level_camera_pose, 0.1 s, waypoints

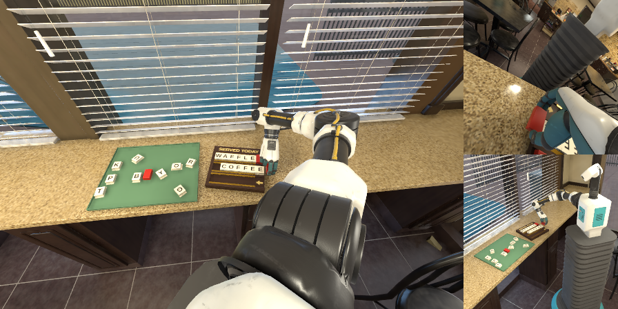R 174 620 517, 0 100 0, -11 0 -99, 47, tips 15 17 124, 24 79 125, 7 79 125, -10 43 56, -22 42 51. Base. Head -56 46. Camera 676, 0 72 69, 100 0 0
R543655379500600500489500401047t500500500i500500500m500500500r500500500l500500500 B500500500 E500500

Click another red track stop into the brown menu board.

R543656380500600500488500401032t501520496i499489498m499490497l501499501 B500499500 E501500
